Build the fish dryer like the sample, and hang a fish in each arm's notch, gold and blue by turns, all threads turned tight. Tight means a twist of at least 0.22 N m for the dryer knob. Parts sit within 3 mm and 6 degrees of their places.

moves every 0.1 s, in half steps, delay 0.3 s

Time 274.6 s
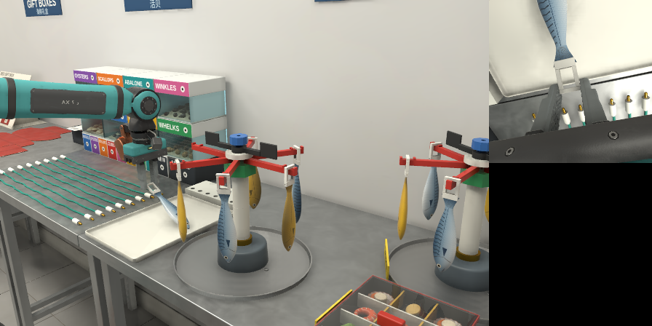C517 R431605544500600500432500427025

R549366447
R558380433
R574412407
R590446382
R599472368500498500500
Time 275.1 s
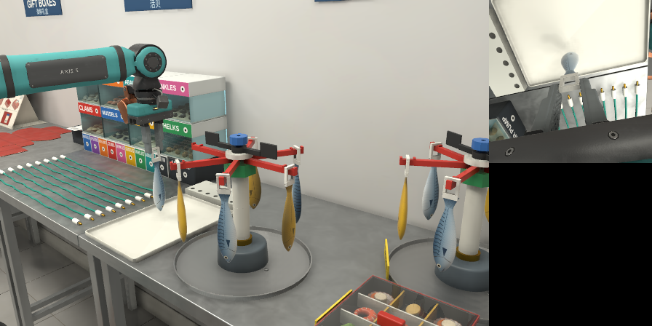C517 R438578537500600500432500427025

R599484368
R585490389
R567494417
R543498450
hold
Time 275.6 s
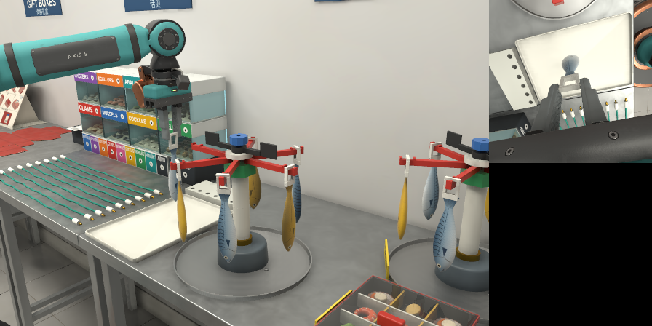C517 R455566516500600501433501426025

hold
hold
R499500499
hold
hold
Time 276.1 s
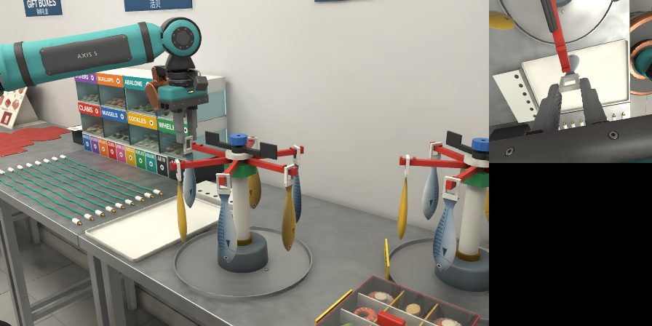C517 R464565505500600501433500426025

hold
R508498490
R516498482
R527500473
R530502470499500499500
R524506476496500496500
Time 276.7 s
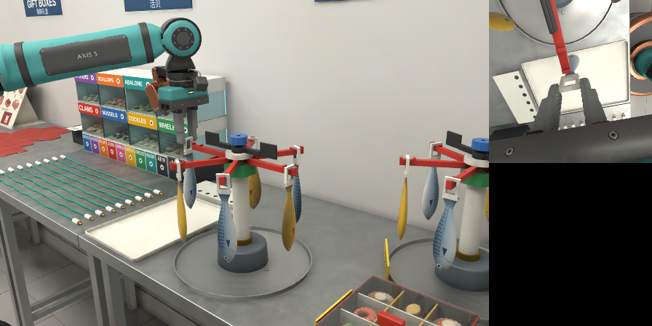C517 R464566505500600500433500426025

R515512484493500493500
R506510492493500493500
hold
hold
hold
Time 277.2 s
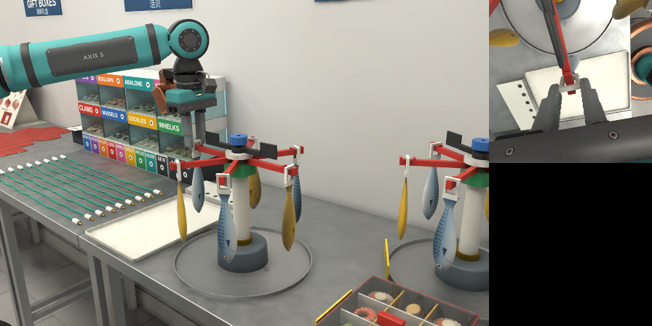C517 R469567501501600499433500426025

hold
R497498500500500500512
hold
hold
hold
R497486500
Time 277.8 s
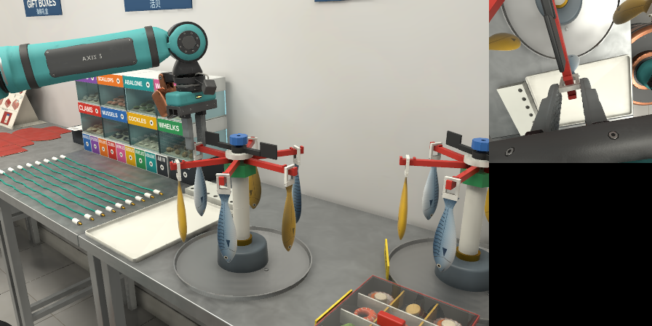C517 R470568500504600497433500426025

R496466501
R488440508
R478416517
R465402529501500501500
R454398539
R453408540503500503500
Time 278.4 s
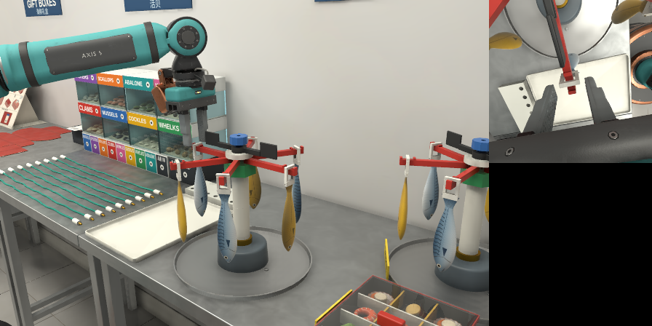C517 R469564500503600497433500426037

R459424535
R471448524
R482470513
hold
R496494501
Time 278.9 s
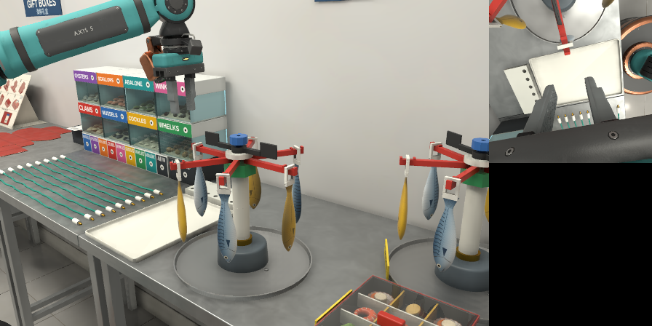C517 R462547507503600498433500426037

hold
hold
hold
hold
hold
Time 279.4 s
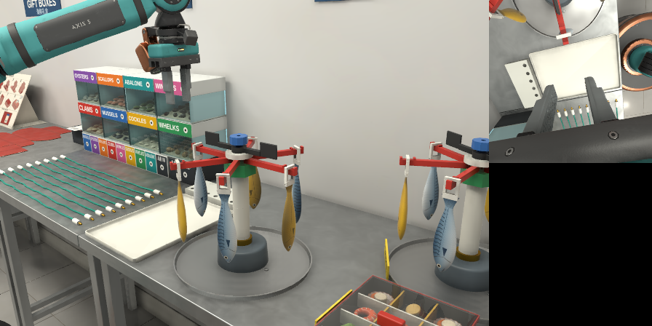C517 R460543509502600498433500426037

hold
hold
hold
hold
hold
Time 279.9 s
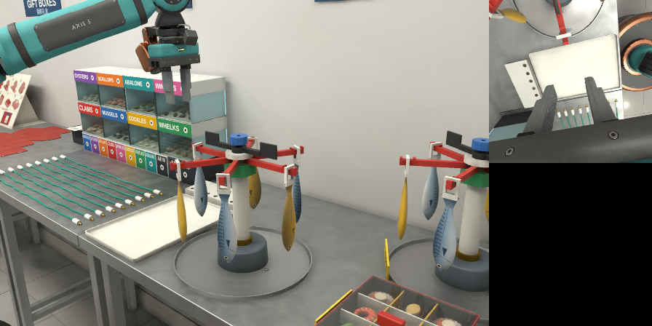C517 R460543509502600498433500426037

done
